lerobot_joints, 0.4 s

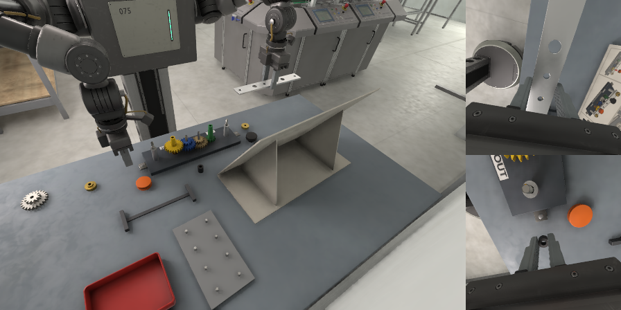R joints 113 28 -122 116 -62 9 -95, 476 -214 899, 0 0 -100, 100 -1 0, 17. L joints 129 48 -122 127 -74 20 74, 428 327 997, 0 0 -100, 100 0 0, 39. Torso joints 681. Base. Camera 1010 -214 1401, -57 40 -71, 52 85 6
{"right_j1.pos": 112.9, "right_j2.pos": 27.7, "right_j3.pos": -122.5, "right_j4.pos": 116.0, "right_j5.pos": -62.3, "right_j6.pos": 9.1, "right_j7.pos": -94.9, "right_grip.pos": 15, "left_j1.pos": 129.5, "left_j2.pos": 47.5, "left_j3.pos": -121.5, "left_j4.pos": 126.6, "left_j5.pos": -74.0, "left_j6.pos": 19.8, "left_j7.pos": 74.5, "left_grip.pos": 36, "t1.pos": 680.7, "forward.pos": 0.0, "left.pos": 0.0, "turn_left.pos": 0.0}

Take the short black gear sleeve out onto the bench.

{"right_j1.pos": 109.6, "right_j2.pos": 28.5, "right_j3.pos": -125.5, "right_j4.pos": 115.0, "right_j5.pos": -59.7, "right_j6.pos": 5.1, "right_j7.pos": -97.2, "right_grip.pos": 29, "left_j1.pos": 129.6, "left_j2.pos": 47.5, "left_j3.pos": -121.5, "left_j4.pos": 126.7, "left_j5.pos": -74.0, "left_j6.pos": 20.0, "left_j7.pos": 74.6, "left_grip.pos": 26, "t1.pos": 680.4, "forward.pos": 0.2, "left.pos": 0.0, "turn_left.pos": 0.0}
